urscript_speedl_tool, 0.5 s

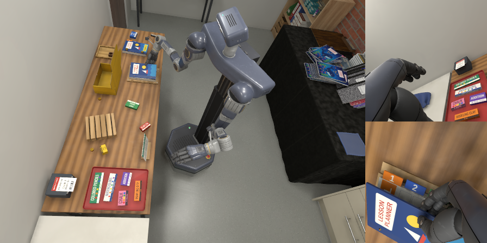R -129 1250 1302, -40 41 -82, -8 88 47, 0, tips 19 44 120, 24 58 124, 5 55 121, -10 41 66, -21 39 60. L 138 993 393, -55 82 -16, 79 57 22, 96, tips 15 12 123, 21 -106 124, 4 -106 125, -13 -107 122, -28 -104 102. Base. Camera 1322, 12 85 52, 99 -14 0

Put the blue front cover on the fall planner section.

speedl(in_tool([-0.003, 0.002, 0.002, -0.02, 0.02, -0.05]), a=5) # right
rq_move(255) # right
set_thumb([0.000, 0.000, 0.000]) # right
set_index([0.000, 0.000, 0.000]) # right
set_middle([0.000, 0.000, 0.000]) # right
set_ring([0.000, 0.000, 0.000]) # right
set_little([0.000, 0.000, 0.000]) # right
speedl(in_tool([0.000, 0.000, 0.000, 0.00, 0.00, 0.00]), a=5) # left
rq_move(0) # left
set_thumb([0.000, 0.000, 0.000]) # left
set_index([0.000, 0.000, 0.000]) # left
set_middle([0.000, 0.000, 0.000]) # left
set_ring([0.000, 0.000, 0.000]) # left
set_little([0.000, 0.000, 0.000]) # left
set_base([0.000, 0.000, 0.000])
